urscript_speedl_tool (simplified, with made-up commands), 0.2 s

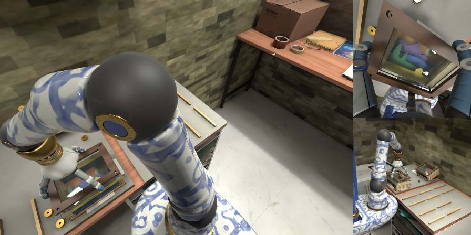R -320 550 207, 0 100 0, 78 0 63, 142, tips 0 -90 141, 81 45 140, -81 45 140. Base. Camera 664, 0 77 64, 100 0 0

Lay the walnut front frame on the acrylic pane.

speedl(in_tool([0.000, -0.001, 0.021, 0.00, 0.00, 0.00]), a=5)
rq_move(0)
set_thumb([-0.005, -0.002, 0.003])
set_index([0.000, 0.000, 0.000])
set_middle([0.000, 0.000, 0.000])
set_base([0.000, 0.000, 0.00])
